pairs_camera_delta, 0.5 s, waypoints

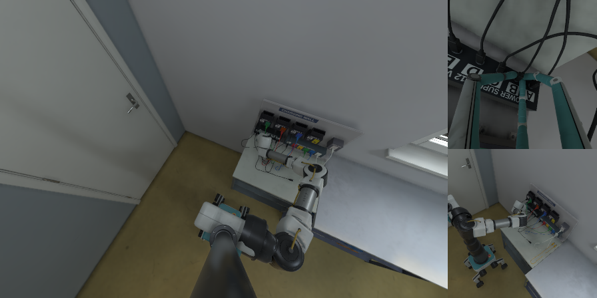R 313 -116 1271, 14 -23 96, -94 -33 6, 10, tips 0 -20 196, 6 3 200, -6 3 200. Base. Camera 1938, 0 -42 -91

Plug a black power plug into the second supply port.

position x=-3 y=+3 z=-24 rotation rx=+0.0 ry=+0.3 rz=+0.1 grip=-2 thumb thumb_x=+0 thumb_y=+2 thumb_z=-1 index index_x=-2 index_y=-6 index_z=-2 middle middle_x=+0 middle_y=-9 middle_z=-2 | base forward=+0 left=+0 turn_left=+0.0
